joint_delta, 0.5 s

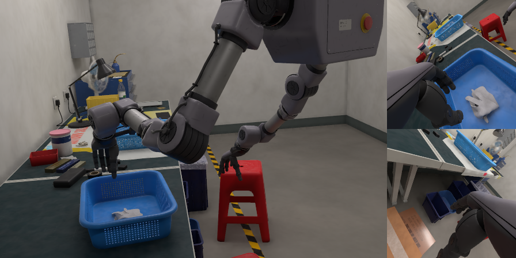R joints 34 4 15 -162 13 163, 590 -191 -19, 0 0 -100, 100 0 0, 96, tips 15 -12 123, 26 105 124, 5 106 125, -16 106 122, -40 102 103. L joints 0 33 101 45 -64 -18, 479 402 187, 0 0 -100, -92 39 0, 45, tips 15 -17 124, 23 -76 126, 5 -77 125, -13 -77 122, -34 -77 110. Torso joints 585. Base. Camera -643 910 611, 78 -58 -24, -61 -79 -6

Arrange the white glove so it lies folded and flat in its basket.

L470423400484619396497t501499500i500501499m500501500r500502500l500501500
